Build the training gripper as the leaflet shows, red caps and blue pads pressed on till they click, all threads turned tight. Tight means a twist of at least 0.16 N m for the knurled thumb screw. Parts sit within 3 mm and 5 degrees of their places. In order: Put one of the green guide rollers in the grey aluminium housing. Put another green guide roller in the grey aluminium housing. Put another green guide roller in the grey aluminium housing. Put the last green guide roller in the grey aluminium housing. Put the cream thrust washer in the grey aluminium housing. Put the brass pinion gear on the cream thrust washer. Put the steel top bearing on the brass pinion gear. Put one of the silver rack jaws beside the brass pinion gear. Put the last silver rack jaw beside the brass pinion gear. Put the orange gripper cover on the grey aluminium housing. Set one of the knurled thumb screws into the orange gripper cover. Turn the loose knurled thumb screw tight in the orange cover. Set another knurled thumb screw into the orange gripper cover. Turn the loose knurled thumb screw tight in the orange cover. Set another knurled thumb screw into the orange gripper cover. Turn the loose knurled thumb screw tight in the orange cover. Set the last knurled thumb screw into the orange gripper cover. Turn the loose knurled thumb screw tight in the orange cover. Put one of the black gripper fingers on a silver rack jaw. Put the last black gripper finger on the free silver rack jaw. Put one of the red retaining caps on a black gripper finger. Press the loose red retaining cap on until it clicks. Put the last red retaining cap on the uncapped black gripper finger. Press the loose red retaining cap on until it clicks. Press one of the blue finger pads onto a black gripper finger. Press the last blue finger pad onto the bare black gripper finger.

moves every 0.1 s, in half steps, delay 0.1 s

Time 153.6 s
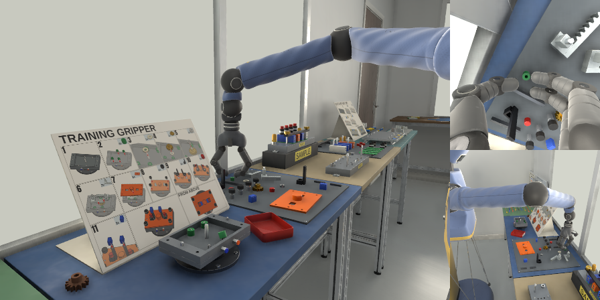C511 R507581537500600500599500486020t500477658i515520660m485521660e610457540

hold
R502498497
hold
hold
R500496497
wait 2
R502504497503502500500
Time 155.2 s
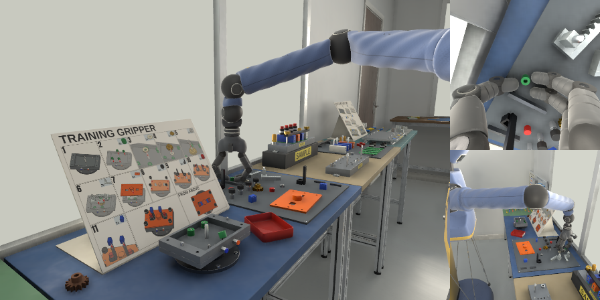C511 R507586537500600501599500485020t500477658i515520660m485520660e609460540

Rt500506500m500496500
Ri500495500
Rt500504500i500495500m500496500
Rt500498500i500500501m500496500
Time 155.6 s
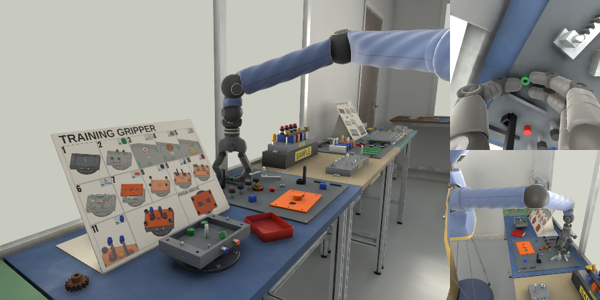C511 R507586537500600501599500485011t500483658i515516660m485517659e609460540

Ri500501500m500496500
Rm500496501
Rt500499500m500496501
Rm500496500
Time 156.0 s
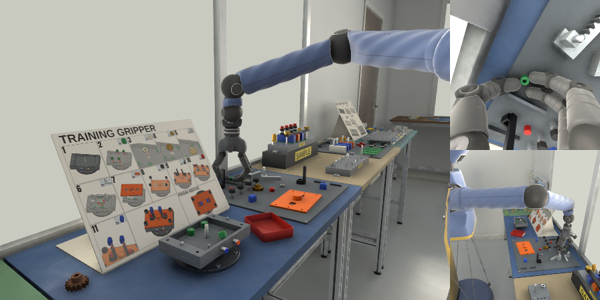C511 R507586537500600501599500485011t500481658i515516660m485512660e609460540

Rm500495500
Rt500502500i500499500m500500499
Rt500504499i500498499m500500499
hold
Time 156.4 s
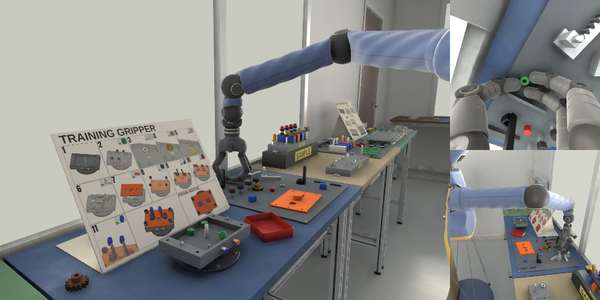C511 R507586537500600501599500485008t500482658i515516660m485509659e609460540

hold
Ri500498500
Rm500499501
hold
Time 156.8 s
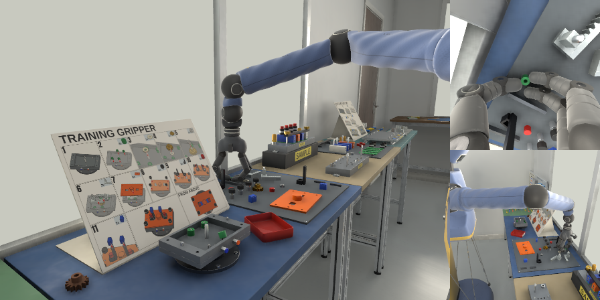C511 R507586537500600501599500485007t500483658i515516660m485509659e609460540

Ri500497499m500499500
Rt500502500
hold
Rm500499500
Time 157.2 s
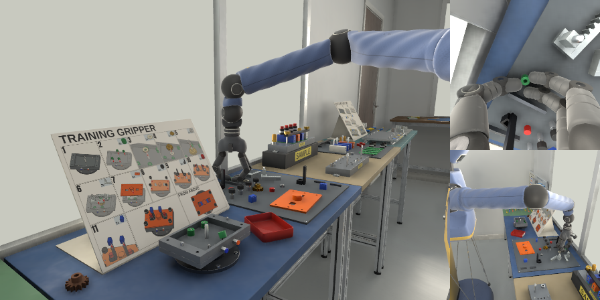C511 R507586537500600501599500485006t500484658i515515660m485508659e609460540

Ri500497499
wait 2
R502490497
R502482497e497492498
R500472497e500486497
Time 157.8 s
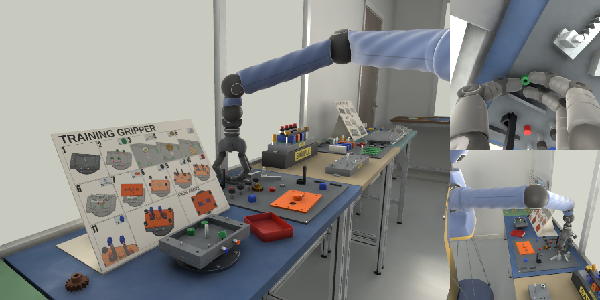C511 R508585537500600501599500485005t500484658i515515660m485508659e609459540

R500462497e500486497
R501442496e505476496
R502426491500502500500e506468495
R504428475500510500500e506470495
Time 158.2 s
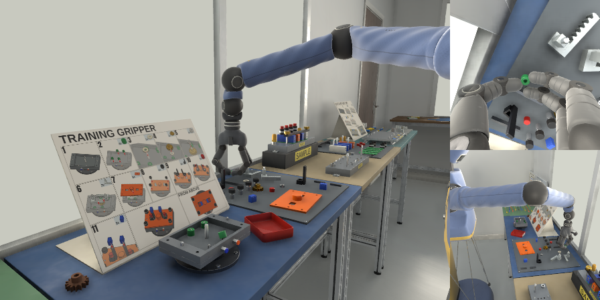C511 R508576536500600501599500485005t500484658i515515660m485508659e612453539

R509442456498520499500
R512464429498534499500e501476493
R517482407500546500500e493472489
R519494393500550500500e492488494
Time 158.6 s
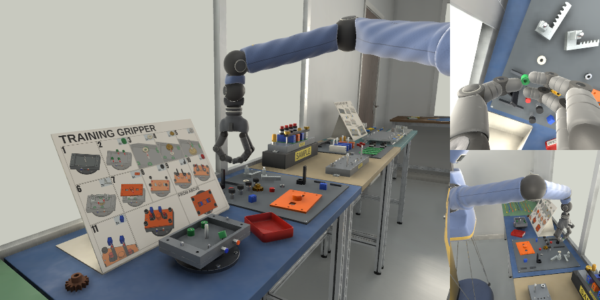C511 R510566525500600501594500466005t500484658i515515660m485508659e613446538

R520496392498552499500e491504498
R520498392498552499500e483494492
R520498392498554499500e478478486
R517496389498554499500e473486486
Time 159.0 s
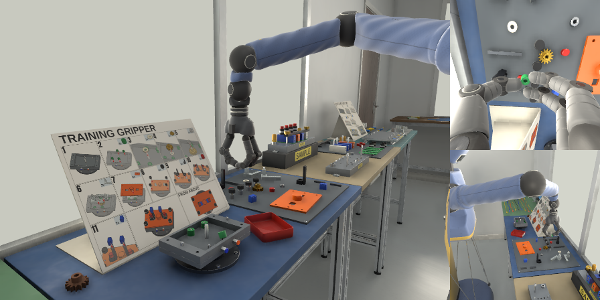C511 R514565503500600502574501432005t500484658i515515660m485508659e610443536

R514496390497552500500e470504490
R510498392497552500500e463512489
R503498391498554499500e451504482
R496498391498554499500e440478466
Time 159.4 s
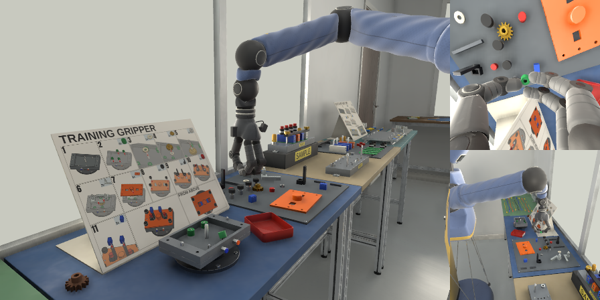C511 R517565480500600502541502409005t500484658i515515660m485508659e601442532

R490498391498552499500e437476461
R485496392497552500500e435494463
R481496394497554500500e434510467
R475498395498554499500e427512461
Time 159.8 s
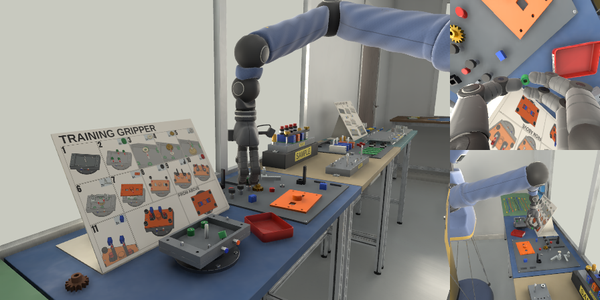C511 R514565457500600501503501400005t500484658i515515660m485508659e586439523

R470498396498554499500e421516454
R465498395497552500500e425516452
R464496396499552502500
R464496396499554502500e427494434
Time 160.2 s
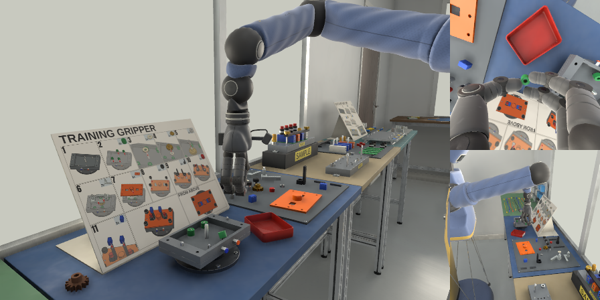C511 R507564435501600501463501407005t500484658i515515660m485508659e568441511

R465498395500554500500e431478426
R465496395500552500500e432492427
R464496396499552502500e436510433
R467496402499550502500
